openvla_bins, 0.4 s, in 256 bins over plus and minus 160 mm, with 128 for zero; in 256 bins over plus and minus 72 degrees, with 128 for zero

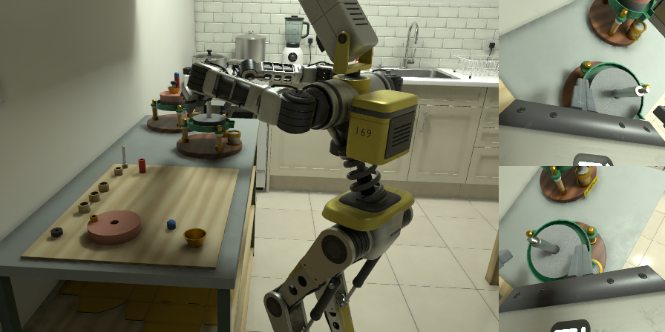R -88 -244 1688, -42 51 75, 79 -21 58, 0. L -229 -216 1614, -41 50 76, 80 -21 56, 0. Base. Camera 575, 2 -93 -37

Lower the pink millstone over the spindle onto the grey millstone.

134 133 104 125 121 123 1 119 129 109 126 123 124 1 128 128 128
